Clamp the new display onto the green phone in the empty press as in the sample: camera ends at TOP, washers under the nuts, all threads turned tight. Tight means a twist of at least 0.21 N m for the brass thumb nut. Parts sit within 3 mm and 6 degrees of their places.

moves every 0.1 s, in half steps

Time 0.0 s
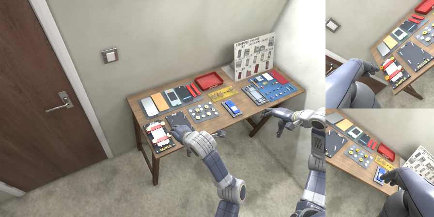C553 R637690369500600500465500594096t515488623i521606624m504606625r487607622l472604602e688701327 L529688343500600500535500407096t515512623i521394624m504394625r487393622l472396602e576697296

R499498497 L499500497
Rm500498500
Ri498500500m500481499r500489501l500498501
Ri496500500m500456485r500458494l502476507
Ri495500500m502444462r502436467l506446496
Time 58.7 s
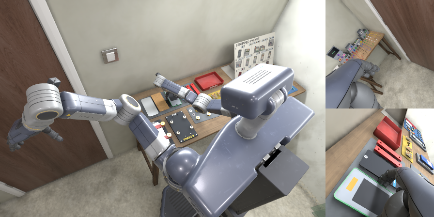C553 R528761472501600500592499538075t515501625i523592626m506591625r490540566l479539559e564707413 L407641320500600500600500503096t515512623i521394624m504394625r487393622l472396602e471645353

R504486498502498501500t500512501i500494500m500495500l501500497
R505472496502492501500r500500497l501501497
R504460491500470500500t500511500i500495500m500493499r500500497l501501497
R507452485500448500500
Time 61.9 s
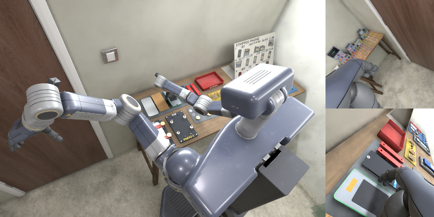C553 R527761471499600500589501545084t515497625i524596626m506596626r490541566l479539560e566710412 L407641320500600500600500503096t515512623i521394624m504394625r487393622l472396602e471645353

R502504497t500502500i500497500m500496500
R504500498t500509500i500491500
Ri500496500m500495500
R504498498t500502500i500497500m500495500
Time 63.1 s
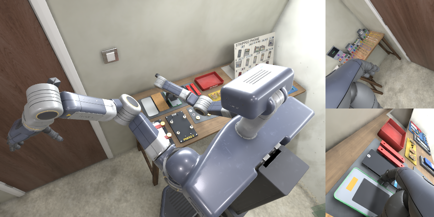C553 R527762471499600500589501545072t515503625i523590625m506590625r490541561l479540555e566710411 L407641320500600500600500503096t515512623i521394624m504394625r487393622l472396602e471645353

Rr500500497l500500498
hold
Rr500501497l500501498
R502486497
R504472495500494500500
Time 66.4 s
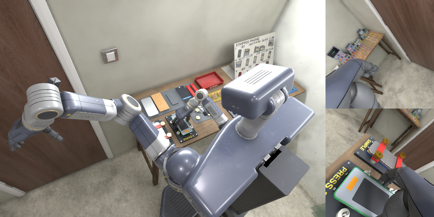C553 R540757412500600500411500455072t515503624i524590625m506590625r490543556l478542551e610738378 L407641320500600500600500503096t515512623i521394624m504394625r487393622l472396602e471645353

hold
hold
hold
hold
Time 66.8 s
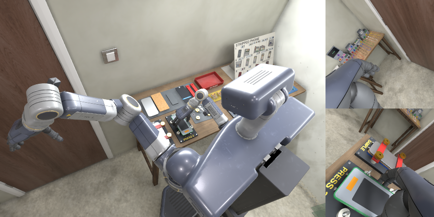C553 R540757412500600500411500455072t515503624i524590625m506590625r490543556l478542551e610738378 L407641320500600500600500503096t515512623i521394624m504394625r487393622l472396602e471645353

R500500500
hold
hold
R501498498
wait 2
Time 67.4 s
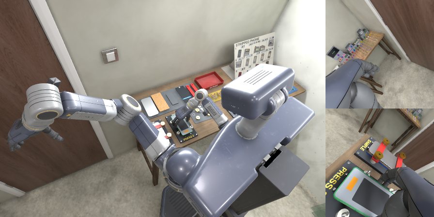C553 R540757412500600500410500455072t515503624i524590625m506590625r490543556l478542551e610738378 L407641320500600500600500503096t515512623i521394624m504394625r487393622l472396602e471645353

R503500500502500501500
R506502499504500501500
R506504499
R501508498
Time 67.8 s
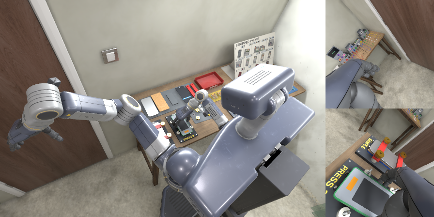C553 R540758412500600502410501456072t515503624i524590625m506590625r490543556l478542551e610738376 L407641320500600500600500503096t515512623i521394624m504394625r487393622l472396602e471645353

R501514498
R501518498
R503514500
R503508500
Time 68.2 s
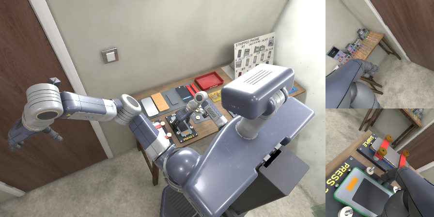C553 R540761412500600502410501455071t515503624i524590625m506590625r490543556l478542551e609738374 L407641320500600500600500503096t515512623i521394624m504394625r487393622l472396602e471645353

hold
hold
hold
Rt500509501i500496501m500496500
Rt500503500i500499500m500499500
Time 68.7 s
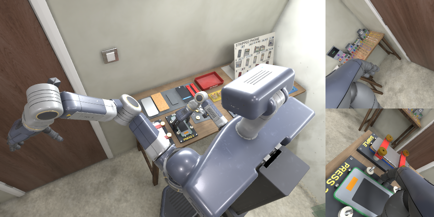C553 R540761412499600502410500455072t515503624i524590625m506590625r490543556l478542551e609738374 L407641320500600500600500503096t515512623i521394624m504394625r487393622l472396602e471645353

Rt500499500i500501500m500501500
Rt500498500i500502500m500502500
Rt500497500i500504500m500504500
hold
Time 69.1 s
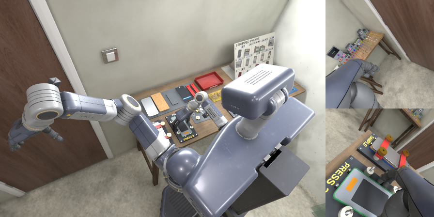C553 R540761412500600502410500456076t515500624i524592625m506591625r490543556l478542551e609738374 L407641320500600500600500503096t515512623i521394624m504394625r487393622l472396602e471645353

hold
Rm500503501
Rt500498500i500503500m500506501r500499501l500499501
R501496498r500497503l500500503
R503492500i500502500m500507500r500498506l500499504
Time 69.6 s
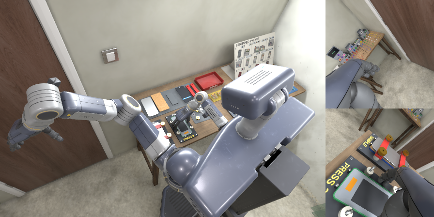C553 R540761412500600502410500456082t515498624i524596625m506595626r490542556l478542551e609738374 L407641320500600500600500503096t515512623i521394624m504394625r487393622l472396602e471645353

R502478507m500502500r500499504l501498506
R504462518t500503500i500497500m500497500r500500507l501497506
R508460546
R510468573m500496500
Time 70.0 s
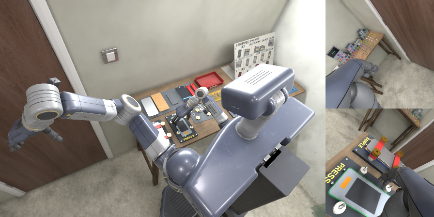C553 R541754417500600502411501455081t515499624i524594625m506596626r490540565l479539559e610737383 L407641320500600500600500503096t515512623i521394624m504394625r487393622l472396602e471645353

R512478590t500503500i500498500m500499499
R513490595497500500500t499500500i500499500m500498500
R512496597t500499500m500499500
R512498597t500499500
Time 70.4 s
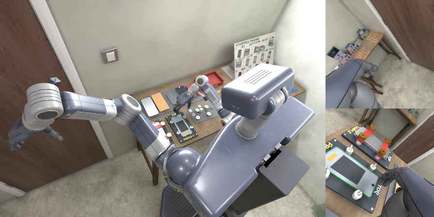C553 R543752438500600500411500455078t515500624i524593625m506594625r490540566l479539559e610730401 L407641320500600500600500503096t515512623i521394624m504394625r487393622l472396602e471645353

R513498595
R513498595
R512500597
R512502597500502500500
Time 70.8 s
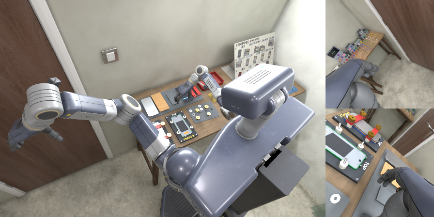C553 R545752460500600500411500455078t515500624i524593625m506594625r490540566l479539559e608721415 L407641320500600500600500503096t515512623i521394624m504394625r487393622l472396602e471645353

R513506592
R511510584
R510518560
R506520535
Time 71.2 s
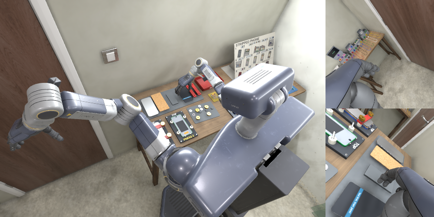C553 R547754479500600499410500456078t515500624i524593625m506594625r490540566l479539559e604709427 L407641320500600500600500503096t515512623i521394624m504394625r487393622l472396602e471645353

R505514514
hold
hold
hold
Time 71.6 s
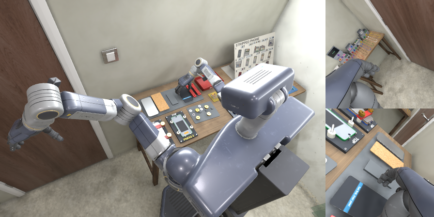C553 R547756481500600500410500456078t515500624i524593625m506594625r490540566l479539559e603708428 L407641320500600500600500503096t515512623i521394624m504394625r487393622l472396602e471645353

hold
hold
R509492502500502500500
R518486506500510500500
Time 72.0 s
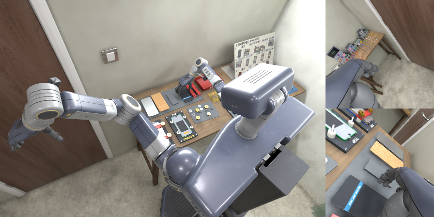C553 R549755481500600500409500458078t515500624i524593625m506594625r490540566l479539559e603708428 L407641320500600500600500503096t515512623i521394624m504394625r487393622l472396602e471645353

R520488507500530500500
R518494506500548500500e533534473
R518498506500556500500
R516498505500558500500
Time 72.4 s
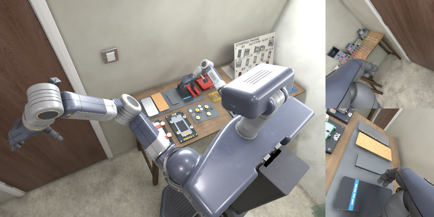C553 R552754483500600500400500493078t515500624i524593625m506594625r490540566l479539559e610714422 L407641320500600500600500503096t515512623i521394624m504394625r487393622l472396602e471645353

R516498505500558500500
R516498505500558500500
R518500506500558500500
R516502505500558500500
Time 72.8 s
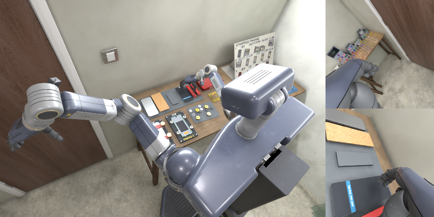C553 R556754485500600500405500532078t515500624i524593625m506594625r490540566l479539559e613723412 L407641320500600500600500503096t515512623i521394624m504394625r487393622l472396602e471645353

R516502505500558500500
R515504507500558500500
R514506505500558500500
R513508502501558498500
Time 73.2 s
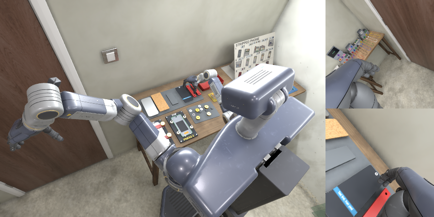C553 R559755486500600499429500570078t515500624i524593625m506594625r490540566l479539559e612728404 L407641320500600500600500503096t515512623i521394624m504394625r487393622l472396602e471645353

R510512503501558498500
R506514502500554500500
R503508500500532500500
hold
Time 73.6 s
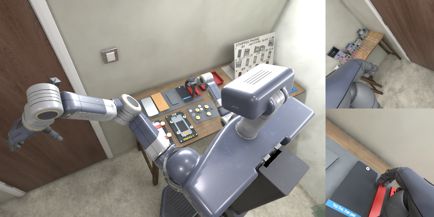C553 R560758487500600500459500591078t515500624i524593625m506594625r490540566l479539559e609731400 L407641320500600500600500503096t515512623i521394624m504394625r487393622l472396602e471645353

R501498498500502500500
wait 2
Ri500501500
Rt500496499i500506498m500502499r500500501
Rt500485497i499516495m500512496r500500512l501499504
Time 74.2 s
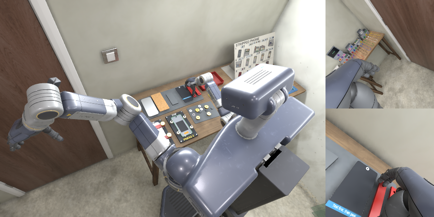C553 R560758487500600500459500591082t515498624i524596624m506595625r490540566l479539560e609731400 L407641320500600500600500503096t515512623i521394624m504394625r487393622l472396602e471645353

Rt499474491i498525489m499524491r497523541l499507529
Rt502470485i497530484m498527489r494564546l494541545
Rt501479487m498524487r496586526l488578527
Rt500488490i499512491r499572500l490577500
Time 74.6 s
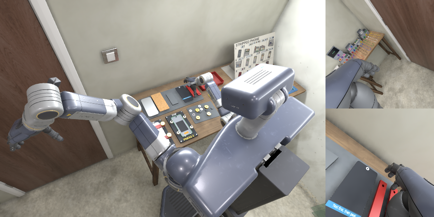C553 R560758487500600500459500591096t516468611i521627609m504625612r485608614l471592605e609731400 L407641320500600500600500503096t515512623i521394624m504394625r487393622l472396602e471645353

Rt499495495m499508494r503536489l495548482
Rr502512493l502516487
R501500498t500503503i500497504m500496504r501496504l504499501
R504508498t500505504i500490508m500496504r500496504l503497503
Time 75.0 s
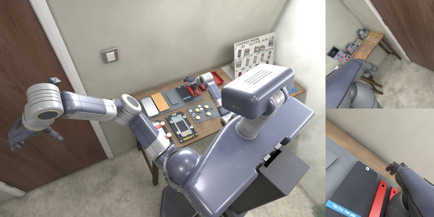C553 R560758487500600500459500591096t515466609i521628609m504628611r487628607l471620590e609731400 L407641320500600500600500503096t515512623i521394624m504394625r487393622l472396602e471645353

R505518496t500505505i500491508m500495504
R505524496t500505504m500495504r500495504l500499501
R502524497i500498502m500495504l500499501
R501522498503500500500
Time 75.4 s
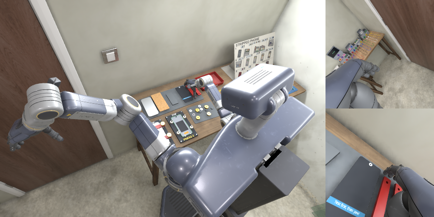C553 R561763487500600500459500591096t515472614i521620615m504622616r487622612l471617592e609732398 L407641320500600500600500503096t515512623i521394624m504394625r487393622l472396602e471645353

R501518498t500502501
R501512498t500500499i500498501
Rt500504502i500496502m500498501
R497502498t500500499i500499500m500499500
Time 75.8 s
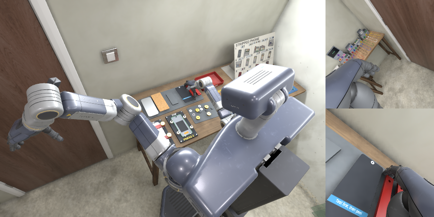C553 R561765487500600501459499591096t515474615i521618617m504620616r488621613l471617592e609733396 L407641320500600500600500503096t515512623i521394624m504394625r487393622l472396602e471645353

R492502494t500500501i500501499m500500501
R490502493t500499500m501500500
R490500493
R489500492i500501500
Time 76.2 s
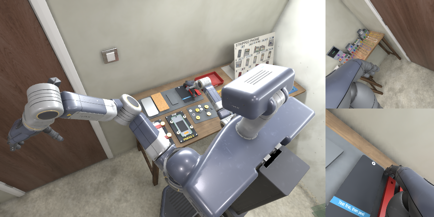C553 R559765486500600501459499591096t514473615i521619615m503621616r488621613l471617592e608733396 L407641320500600500600500503096t515512623i521394624m504394625r487393622l472396602e471645353

R490500493
R494500495t501500500
hold
Rm502499501
Rt501500499
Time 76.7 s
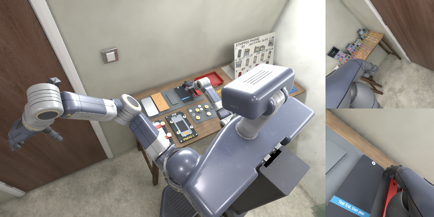C553 R557765485500600501459499591096t515473615i521620615m504621616r488621613l471617592e608733396 L407641320500600500600500503096t515512623i521394624m504394625r487393622l472396602e471645353

hold
hold
hold
R503498500m501498501
R504492501t500496498e507496510
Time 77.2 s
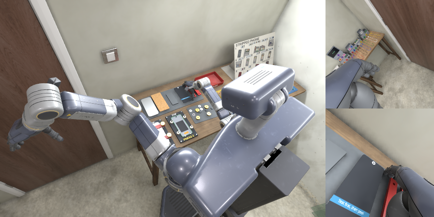C553 R558765485500600501459499591096t516476616i521620615m505621616r488621613l471617592e608733396 L407641320500600500600500503096t515512623i521394624m504394625r487393622l472396602e471645353

R504478501
R503466500t499497499m499500500
R500466497499498502500
R498468496499492502500m499501499
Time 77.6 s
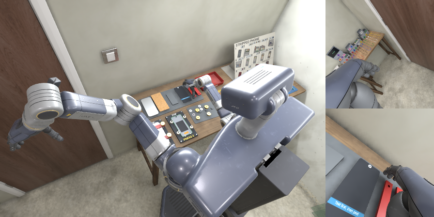C553 R558760485500600500458500591096t515474615i521620615m504620617r487621613l471617592e609732398 L407641320500600500600500503096t515512623i521394624m504394625r487393622l472396602e471645353

R497476498500472500500
R495482496500452500500
R491486496500442500500
R489488494500440500500
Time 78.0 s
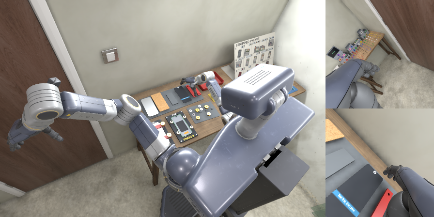C553 R556755485500600500432500573096t515473614i521620615m504620616r487621613l471617592e611729403 L407641320500600500600500503096t515512623i521394624m504394625r487393622l472396602e471645353

R488490493500442500500
R486492492500442500500
R484496491500442500500
R484498491500442500500
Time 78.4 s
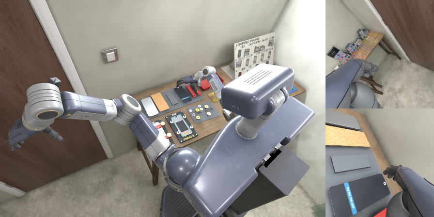C553 R553754483500600500407500536096t515473614i521620615m504620616r487621613l471617592e612724411 L407641320500600500600500503096t515512623i521394624m504394625r487393622l472396602e471645353

R484498491500442500500
R484500491499442502500
R486502492499442502500
R486502492500442500500
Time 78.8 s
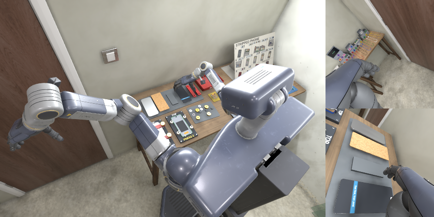C553 R549755482500600499400500492096t515473614i521620615m504620616r487621613l471617592e609716420 L407641320500600500600500503096t515512623i521394624m504394625r487393622l472396602e471645353

R488506493502442501500
R490508493502446501500
R495504494500468500500
R500500497500490500500
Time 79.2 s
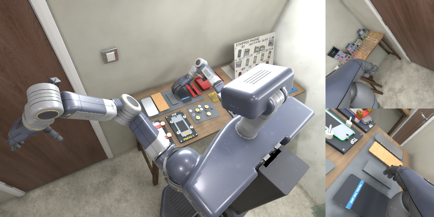C553 R546756480500600500410500457096t515473614i521620615m504620616r487621613l471617592e603708428 L407641320500600500600500503096t515512623i521394624m504394625r487393622l472396602e471645353

hold
hold
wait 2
Rt500501501i500499501
Rt500503503i501496503m500498502r500491503l500499501
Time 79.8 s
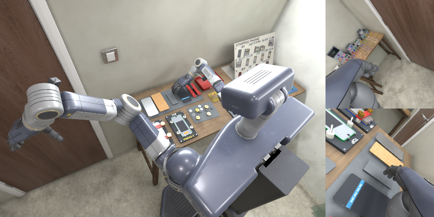C553 R547756481500600500410500456096t515473615i521620616m504620616r487621613l471617592e603708428 L407641320500600500600500503096t515512623i521394624m504394625r487393622l472396602e471645353

Rt501508505i502493505m501493505r500457504l501482511
Rt499512507i502488508m502493506r501426479l505442509
Rt499513506i502491505m502492505r502431454l507425482
Rt500508504i501493504m501491505r501461455l506442458
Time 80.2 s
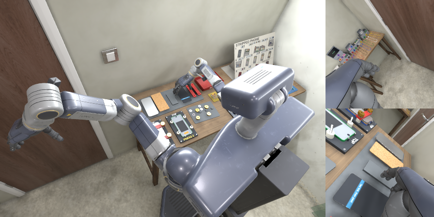C553 R547756481500600500410500456096t514484621i523609623m506613622r489550596l476563602e603708428 L407641320500600500600500503096t515512623i521394624m504394625r487393622l472396602e471645353

Ri501496502r501490474l503476461
Rl501497479
Rr501500498l501500496
R501500498t500508501i500489501m500491500r500500495l500501496
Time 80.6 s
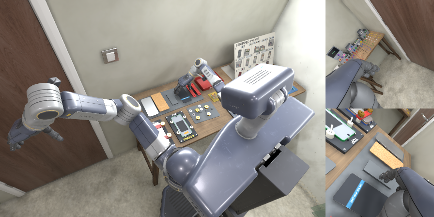C553 R547756481500600500410500456096t515488623i524606624m506606625r490540570l479538562e603708428 L407641320500600500600500503096t515512623i521394624m504394625r487393622l472396602e471645353

R501506498t500512501i500488501m500488500
R501508496501500498500t500508501i500494500m500489500
R501510496t500505500i500497500m500495500
R501512498t500503500i500498500
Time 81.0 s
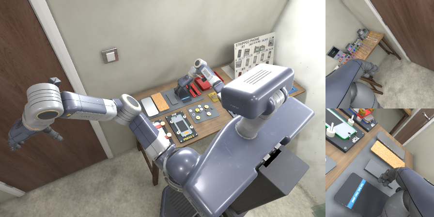C553 R547758480501600500410501456082t515498624i524596625m506594625r490540566l478539559e603708427 L407641320500600500600500503096t515512623i521394624m504394625r487393622l472396602e471645353

R501516498t500507501i500495501m500499500r500501498l501500498
R501518498t500501500i500499500r500501500l501500500
R501516498t500499500i500501500
R501510498r500500501
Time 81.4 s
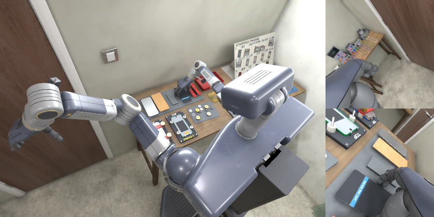C553 R547762481501600500410501456077t515502625i524593626m506594625r490540566l479540559e602708427 L407641320500600500600500503096t515512623i521394624m504394625r487393622l472396602e471645353

R501504496
R501502496
hold
Rt500504500i500497500m500496500
Ri500496500m501495500
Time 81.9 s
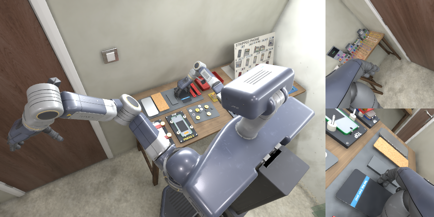C553 R546763480500600500410500456078t515501625i524593626m506594625r490540566l479540559e602709427 L407641320500600500600500503096t515512623i521394624m504394625r487393622l472396602e471645353

Rt500504500
Rt500504500i500496500m500495500
Rt500504500i500496500m500495500
Ri500496500
Ri500499500m500499500r500500499
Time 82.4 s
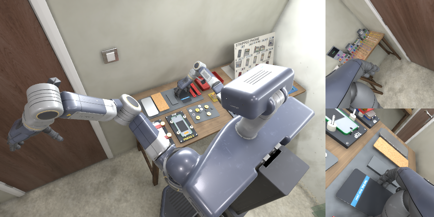C553 R546763480500600500410500456069t515505624i524588625m506589625r490540566l479540559e602709427 L407641320500600500600500503096t515512623i521394624m504394625r487393622l472396602e471645353

Rt500506500m500498500r500500497l500500498
hold
Rt500506500i499497500m500497500r500500497l500500497
Ri499496500m500496500r500500497
Rl500500498
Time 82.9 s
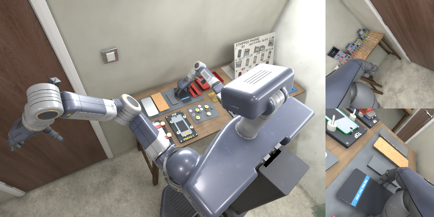C553 R546763480500600500410500456068t515506624i523589625m506589625r490540562l479540556e602709427 L407641320500600500600500503096t515512623i521394624m504394625r487393622l472396602e471645353

Rr500501497l500501498
R501496498
R502486497
R502472494e509494504
R501452483
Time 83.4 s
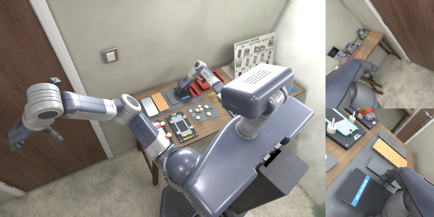C553 R547760480501600500410501456068t515506624i523589625m506589625r490541560l478541554e603708427 L407641320500600500600500503096t515512623i521394624m504394625r487393622l472396602e471645353

R497436468
R495442441
R494454415
R492474401
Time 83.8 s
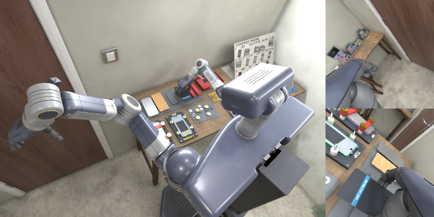C553 R545748468501600501410501456068t515506624i523589625m506589625r490541560l478541554e608715421 L407641320500600500600500503096t515512623i521394624m504394625r487393622l472396602e471645353

R492488398
R490496397
R492498396499498502500
R491500396
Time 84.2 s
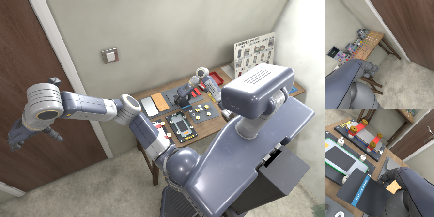C553 R543747445500600501410500456068t515506624i523589625m506589625r490541560l478541554e611727407 L407641320500600500600500503096t515512623i521394624m504394625r487393622l472396602e471645353

R492500396
R492500398
R492502401e502526438
R493522410
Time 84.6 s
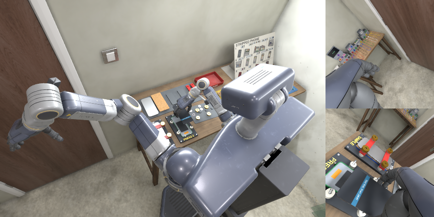C553 R541747422500600501410500456068t515506624i523589625m506589625r490541560l478541554e611734392 L407641320500600500600500503096t515512623i521394624m504394625r487393622l472396602e471645353

R494544428
R497550458498498499500
R501544483
R502526497
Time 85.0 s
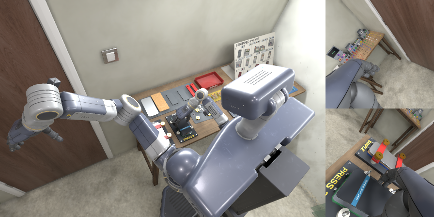C553 R540757412501600500411500455068t515506624i523589625m506589625r490541560l478541554e610738378 L407641320500600500600500503096t515512623i521394624m504394625r487393622l472396602e471645353

hold
hold
hold
R504498498503502502500
